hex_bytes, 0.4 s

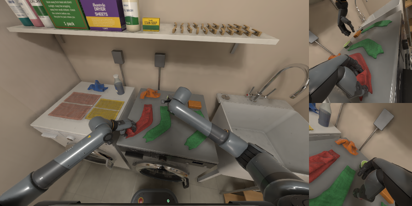R 109 519 469, -1 100 0, -2 0 100, 37, tips 16 20 123, 26 74 125, 6 74 125, -15 74 121. L -159 608 330, 8 100 6, -77 10 -63, 38, tips 17 -20 124, 26 -74 125, 6 -74 125, -15 -74 121. Base. Head 0 46. Camera 1478, 0 72 70, 100 0 0

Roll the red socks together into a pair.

8008008008008008009C08008008008008008008008008008008008008057F18098498007FEB4A8037967EC7FD8447FA8008217FA80985B801800800800800800
